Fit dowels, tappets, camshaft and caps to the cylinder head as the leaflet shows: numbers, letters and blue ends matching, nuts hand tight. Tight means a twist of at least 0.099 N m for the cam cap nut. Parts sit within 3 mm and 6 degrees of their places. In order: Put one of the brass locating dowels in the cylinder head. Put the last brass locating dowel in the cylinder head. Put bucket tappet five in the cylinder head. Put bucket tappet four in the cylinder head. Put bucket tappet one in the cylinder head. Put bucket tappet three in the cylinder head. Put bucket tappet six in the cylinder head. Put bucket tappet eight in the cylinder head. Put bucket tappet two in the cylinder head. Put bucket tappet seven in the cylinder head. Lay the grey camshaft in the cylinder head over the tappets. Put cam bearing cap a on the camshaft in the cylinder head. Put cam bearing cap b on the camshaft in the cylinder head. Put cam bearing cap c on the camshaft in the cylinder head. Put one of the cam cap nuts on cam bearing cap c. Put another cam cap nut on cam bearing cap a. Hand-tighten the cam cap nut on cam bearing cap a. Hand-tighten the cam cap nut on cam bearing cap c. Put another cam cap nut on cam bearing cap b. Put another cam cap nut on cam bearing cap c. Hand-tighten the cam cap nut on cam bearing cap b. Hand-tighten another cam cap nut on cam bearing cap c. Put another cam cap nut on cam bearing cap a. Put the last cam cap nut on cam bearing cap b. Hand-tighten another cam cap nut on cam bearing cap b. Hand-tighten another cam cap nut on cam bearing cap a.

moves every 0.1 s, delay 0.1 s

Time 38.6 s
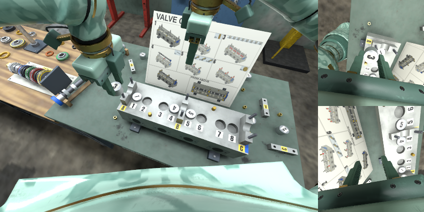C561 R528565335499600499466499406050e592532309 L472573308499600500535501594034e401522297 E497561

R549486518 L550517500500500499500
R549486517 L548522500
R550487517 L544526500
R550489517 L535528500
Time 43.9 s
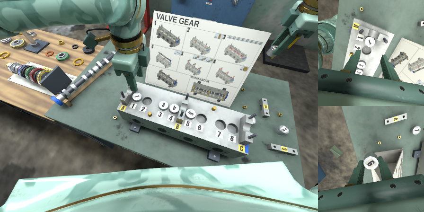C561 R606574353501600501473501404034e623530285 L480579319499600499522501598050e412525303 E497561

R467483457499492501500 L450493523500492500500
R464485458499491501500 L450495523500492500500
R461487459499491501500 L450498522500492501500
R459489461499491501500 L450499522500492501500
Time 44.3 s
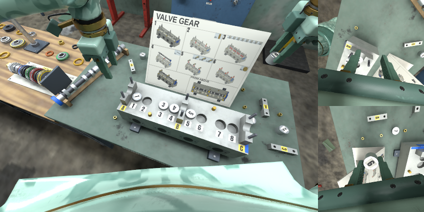C561 R592568335500600501486501401034e629529275 L459576329500600499510501599050e397525295 E497561

R456490465499491501500 L450501522501492501500
R453492468499491501500 L451502522501492500500
R451494471499490500500 L451503522500492500500
R449495474499490500500 L451505522500492501500
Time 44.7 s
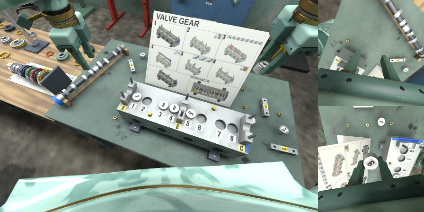C561 R573564320500600501499501400034e629528276 L438577338500600499498501600050e388527288 E497561

R447497478499491501500 L451506522501492501500
R446499481499491501500 L451508522501492500500
R445501485499491501500 L452510522500493500500
R444504488500491501500 L452513522500493501500
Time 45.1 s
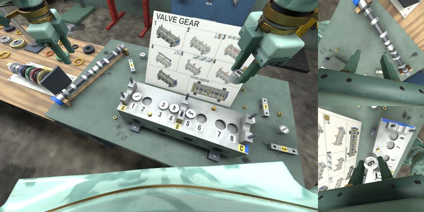C561 R551563312501600500512500401034e619527289 L417580348500600498487502599050e384530285 E497561

R443508491500491501500 L454516521501492501500
R445512493500492502500 L457520519501493501500
R455519496500493502500 L465525515501494501500
R468523498500495501500 L476527511501496501500
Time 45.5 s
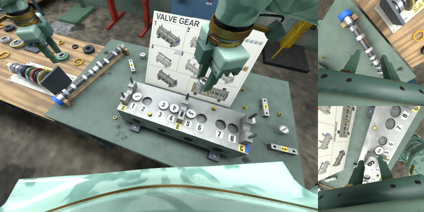C561 R529567308500600500524500403034e601529304 L398587356500600498476502597050e385534286 E497561

R483516499 L489517506
R494506499500499501500 L498506502
L501500500501500500500
hold
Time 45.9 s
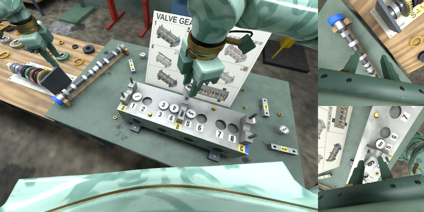C561 R522573308500600500528500404034e593534308 L393594359499600499474501597050e387538287 E497561

hold
hold
hold
B500500497
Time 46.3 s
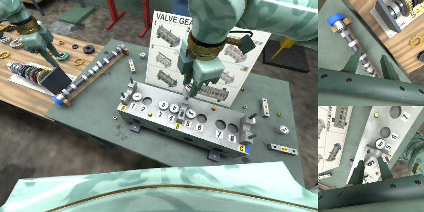C561 R522573308500600500528500404034e593534308 L393594359500600499474501597050e387538287 E497561

B501503488
B501506475
B502509462
B503513451
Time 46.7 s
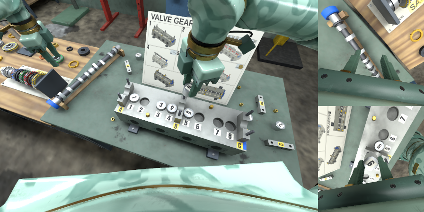C561 R522573308500600500528500404034e593534310 L393594359500600499474501597050e386538285 E497561

B503515441
B504517433
B505518427
B505519423
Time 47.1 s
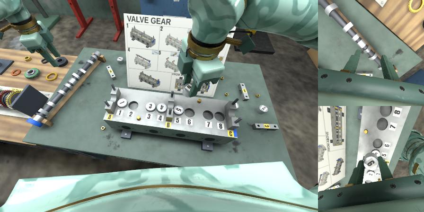C561 R522573308500600500528500404034e592534311 L393593359500600499474501597050e386538284 E497561

B504519423
B504519425
B504518430
B504516437
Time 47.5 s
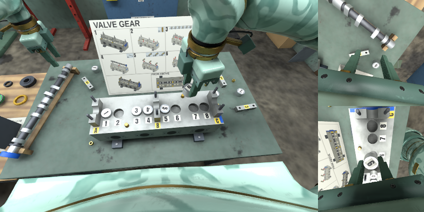C561 R522573308500600500528500404034e592534311 L393593359500600499474501597050e386538284 E497561

B504513446
B503511457
B501508469
B501504483
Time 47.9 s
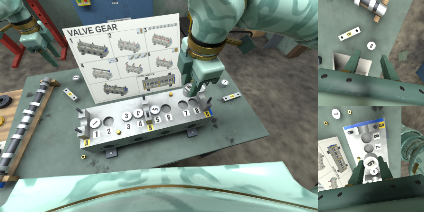C561 R522573308500600500528500404034e593534309 L393594359499600499474501597050e386538286 E497561

hold
hold
hold
hold
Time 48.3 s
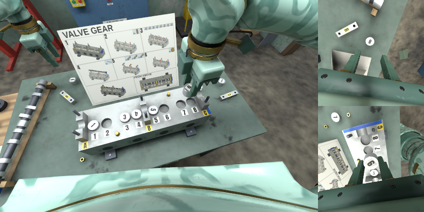C561 R522573308500600500528500404034e593534308 L393594359500600499474501597050e387538287 E497561

R487509498 L500514499
R475519497 L500529499
R468526496 L499538499
R468528496 L499538498501499500500
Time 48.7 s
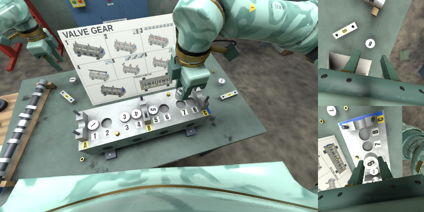C561 R515579308500600500528500404034e588536310 L393602358500600499474501597050e387541287 E497561

R473527496 L501534497
R480523496 L501527498
R489513498 L500515499501500500500
hold
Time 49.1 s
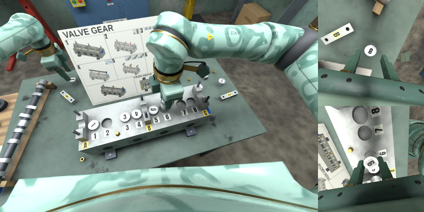C561 R505590306500600500528500404034e577544313 L393615358500600499473501596050e388548287 E497561

hold
hold
R501501499 L501507500
R501504499 L501514499
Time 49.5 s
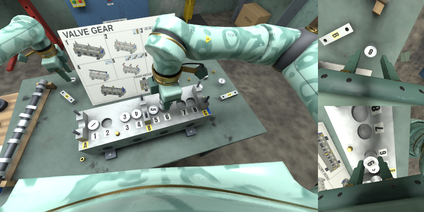C561 R505590306500600500528500404034e576545313 L393616358500600500473500596050e388549286 E497561

R501508499 L501516498
R500510499 L500513499
R500510500 L500509500
R500508500 L500504500500500500460
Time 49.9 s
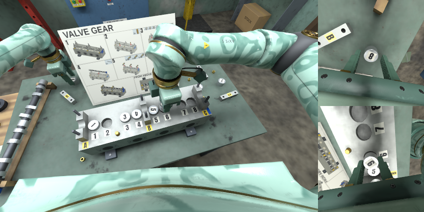C561 R505594306500600500528500404034e577547313 L393622357500600500473500596050e390551287 E497561

R500510500 L500501499500500500460
R500512499 L501500499500500500460
R500508499 L501499499500500500490
L500499500500500500490
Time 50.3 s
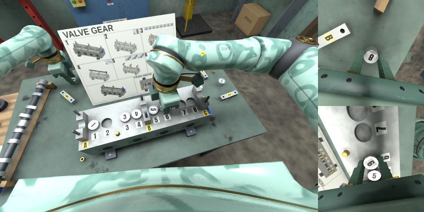C561 R505598306500600500527500404034e577550312 L393623357500600500473500596033e390552287 E497561

R500500499 L500499500500500500490
hold
hold
hold
R500500499500499500512 L500487499
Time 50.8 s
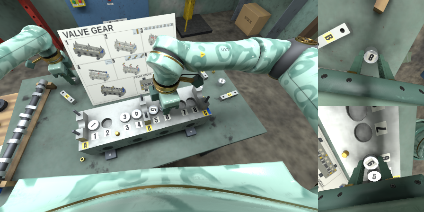C561 R505598306500600500527500404034e577550312 L393623357500600500473500596033e390552287 E497561

R500499499 L500472499
R500492499500500500500 L499457499
R502483500 L500448499e490473496
R507470505 L502443497
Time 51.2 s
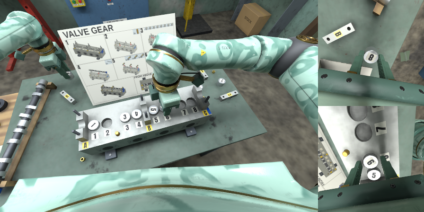C561 R505596306500600500528500404046e577549312 L393610357500600500473500596033e387548286 E497561

R515461510 L506443494
R526462517 L511445489
R536470524 L516448484
R542479528 L523453478500500499500
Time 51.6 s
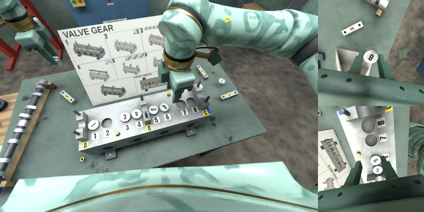C561 R513581312500600500528500404046e583539312 L396586354499600500473499596033e383536284 E497561

R544487530500500499504 L529458474
R545494531 L534465471
R546499531 L538471470
R546503531 L542477469
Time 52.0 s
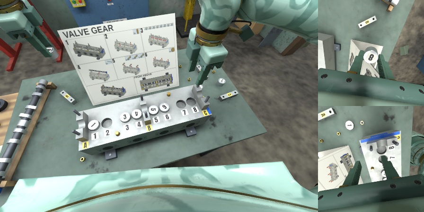C561 R532577325500600500528500404050e599533306 L409570343500600501473499596033e379527279 E497561

R546507531 L545481468
R545512530 L547486469
R544516530 L549490471
R543521529 L551494473
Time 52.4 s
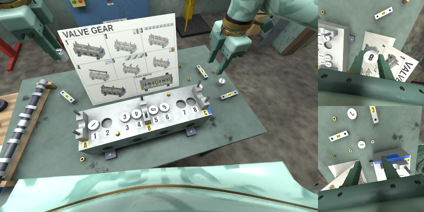C561 R551580338500600499528500404050e610532298 L428563330500600501473499596033e379521278 E497561

R541525528 L552497474
R538530526 L553500476
R536535524 L554502478
R530541520 L555504481
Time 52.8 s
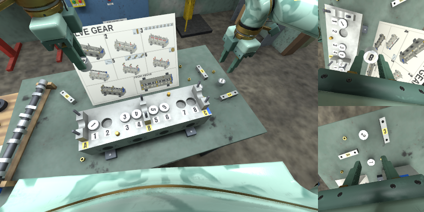C561 R568591350500600499528499404050e614536294 L450562320500600501473499596033e385515284 E497561

R524545516 L555507484
R515546511 L555509486
R508542506 L556510487
R503526502 L556512489
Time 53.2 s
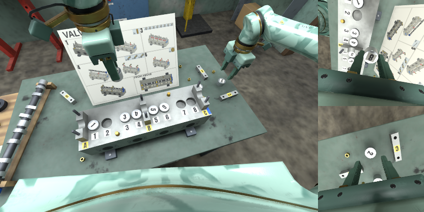C561 R577610356500600499528499404050e613544294 L473565314499600500473500596033e400512295 E497561

L556514491
L556516494
L555517496
L555519498e552516512
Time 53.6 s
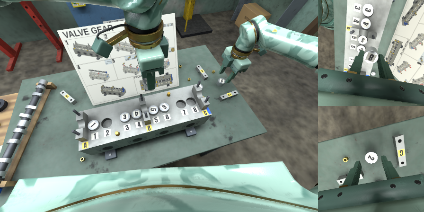C561 R578614357500600500528500404050e612547294 L496571311499600500473500596033e422512304 E497561

L554521500500500499500
L552524501
L549527502
L540531503
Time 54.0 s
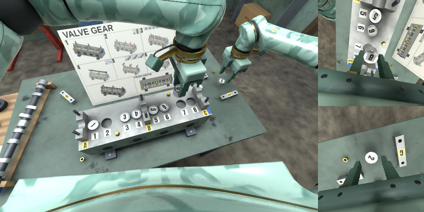C561 R578614357500600500528500404050e612547294 L518581311499600500473500596033e444518307 E497561

L530530503
L516519501
L506507500
hold
